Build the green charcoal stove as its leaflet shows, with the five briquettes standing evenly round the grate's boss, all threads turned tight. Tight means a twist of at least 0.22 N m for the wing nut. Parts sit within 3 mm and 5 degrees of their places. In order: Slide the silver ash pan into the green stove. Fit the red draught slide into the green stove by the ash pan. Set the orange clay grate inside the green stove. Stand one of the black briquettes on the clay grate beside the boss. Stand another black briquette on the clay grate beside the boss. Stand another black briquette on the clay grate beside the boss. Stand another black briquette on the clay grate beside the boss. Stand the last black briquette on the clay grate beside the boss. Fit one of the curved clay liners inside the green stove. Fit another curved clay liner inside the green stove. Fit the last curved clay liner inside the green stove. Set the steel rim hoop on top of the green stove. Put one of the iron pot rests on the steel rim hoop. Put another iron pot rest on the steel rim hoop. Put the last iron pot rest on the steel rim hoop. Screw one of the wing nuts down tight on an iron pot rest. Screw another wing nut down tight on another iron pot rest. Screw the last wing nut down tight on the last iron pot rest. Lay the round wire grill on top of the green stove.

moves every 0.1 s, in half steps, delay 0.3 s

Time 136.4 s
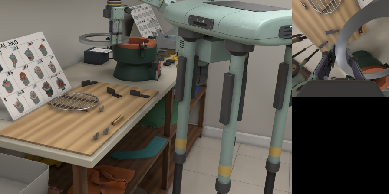C520 R470588683501600499456501590029e551562710

R540500604504554499500e547498494
R533500584504544499500e533498495
R524498559503530501500e521498495
R514500534503518501500
R505500514
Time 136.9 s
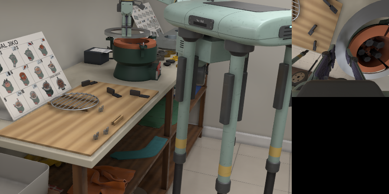C520 R483586715500600499513501599029e565562710

hold
R499498498503500498500
hold
R500498500
R501504502500500500500
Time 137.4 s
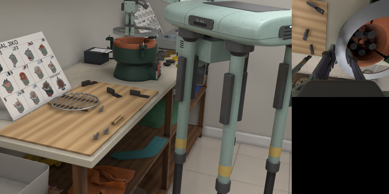C520 R484587719500600499521501598029e566562709

R501512504497500502500
R501520504494500502500
R499526503494500502500
R498528501496500501500
R501524502
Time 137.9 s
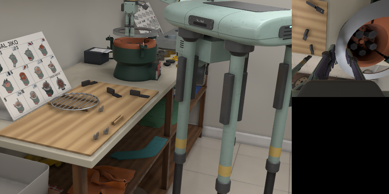C520 R485589720499600496521504598029e567565711

R502518499e508506502
R501512497e507502500
R499508496e504500499
R498506497e503500498
R498506497e503498498
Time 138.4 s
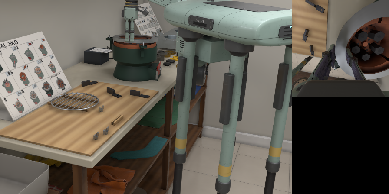C520 R485596720499600493521507598029e569568713

R499506498504500499500
R502508499506500498500
R500508500506500498500
R500504500504500499500
R500500500
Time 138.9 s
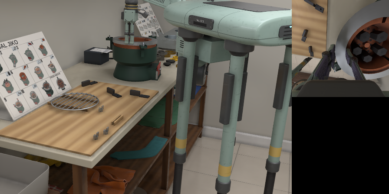C520 R484598719499600495521506598029e569568713

hold
hold
R500500500500500500511
hold
hold
